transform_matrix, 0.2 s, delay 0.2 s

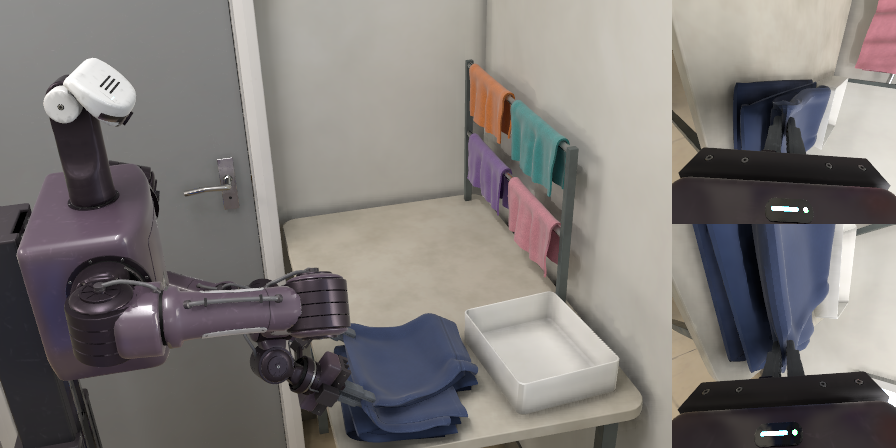R 469 -36 75, 81 -1 -58, 58 -1 81, 7. L 472 173 75, 81 -2 -59, 59 -1 81, 6. Base. Camera 279 -1178 1081, 12 87 -47, 98 -17 -7
right matrix: 0.016 0.583 0.812 0.469 1.000 -0.010 -0.013 -0.036 0.000 0.812 -0.583 0.075; gripper: 0.007
left matrix: 0.024 0.586 0.810 0.472 1.000 -0.013 -0.020 0.173 -0.002 0.811 -0.586 0.075; gripper: 0.006
base: 0.000 0.000 0.000

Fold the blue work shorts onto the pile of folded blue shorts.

right matrix: 0.016 0.576 0.817 0.462 1.000 -0.011 -0.013 -0.037 0.001 0.817 -0.577 0.067; gripper: 0.006
left matrix: 0.025 0.572 0.820 0.465 1.000 -0.014 -0.021 0.174 0.000 0.820 -0.573 0.068; gripper: 0.000
